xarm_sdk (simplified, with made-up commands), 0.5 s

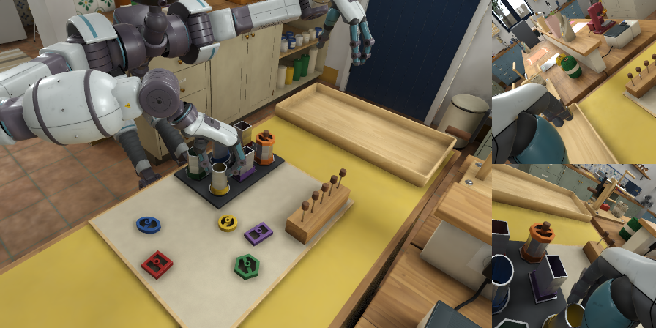R 691 -137 100, 0 2 -100, 62 78 2, 31, tips 22 31 153, 30 83 154, 6 82 154. L 673 323 295, 0 0 -100, -100 4 0, 119, tips 21 14 152, 30 -130 154, 6 -130 154. Camera 1202 -523 651, -56 52 -64, 66 75 4
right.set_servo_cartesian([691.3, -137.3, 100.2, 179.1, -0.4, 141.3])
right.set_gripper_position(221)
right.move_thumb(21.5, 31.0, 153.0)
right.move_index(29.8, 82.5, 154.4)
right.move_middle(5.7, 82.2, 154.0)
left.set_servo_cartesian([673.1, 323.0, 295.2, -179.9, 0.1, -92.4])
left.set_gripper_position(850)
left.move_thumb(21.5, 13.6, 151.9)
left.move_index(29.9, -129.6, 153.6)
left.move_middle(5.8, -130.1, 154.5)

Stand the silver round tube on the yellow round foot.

right.set_servo_cartesian([691.7, -138.1, 108.7, 179.2, -0.5, 141.3])
right.set_gripper_position(258)
right.move_thumb(21.4, 27.9, 152.7)
right.move_index(30.0, 85.8, 154.5)
right.move_middle(5.5, 85.8, 154.1)
left.set_servo_cartesian([673.8, 322.8, 295.1, -179.9, 0.1, -92.4])
